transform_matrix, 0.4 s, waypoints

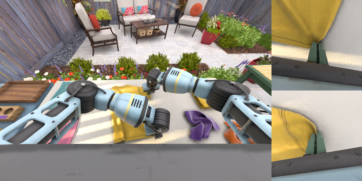R 587 -102 797, 18 1 -98, 19 -98 2, 4. L 298 -100 794, 0 0 -100, 18 -98 0, 3. Base. Head 0 52. Camera 160 0 1362, 62 0 -78, 0 -100 0
right matrix: 0.964 0.193 0.181 0.587 0.195 -0.981 0.011 -0.102 0.179 0.024 -0.983 0.797; gripper: 0.004
left matrix: 0.984 0.179 -0.001 0.298 0.179 -0.984 -0.001 -0.100 -0.001 0.001 -1.000 0.794; gripper: 0.003
base: 0.000 0.000 0.000
head: -0.001 0.899

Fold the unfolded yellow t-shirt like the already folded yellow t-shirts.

right matrix: 0.965 0.194 0.179 0.587 0.195 -0.981 0.009 -0.094 0.177 0.026 -0.984 0.813
left matrix: 0.984 0.180 0.000 0.299 0.180 -0.984 -0.002 -0.098 0.000 0.002 -1.000 0.801; gripper: 0.004
head: 0.001 0.898
